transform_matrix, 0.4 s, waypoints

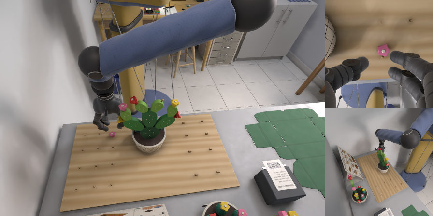R 98 -729 86, -2 0 -100, -96 -29 2, 34, tips 0 -29 176, 15 28 178, -15 27 178. Base. Camera 411 -1127 740, -15 65 -75, 96 28 4
matrix: 0.295 -0.955 -0.020 0.098 -0.956 -0.295 0.000 -0.729 -0.006 0.019 -1.000 0.086; gripper: 0.034; thumb: 0.000 -0.029 0.176; index: 0.015 0.028 0.178; middle: -0.015 0.027 0.178
base: 0.000 0.000 0.000

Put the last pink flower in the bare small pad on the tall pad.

matrix: 0.359 -0.933 0.000 0.093 -0.933 -0.359 0.005 -0.739 -0.005 -0.002 -1.000 0.060; thumb: 0.000 -0.030 0.176; middle: -0.015 0.028 0.178
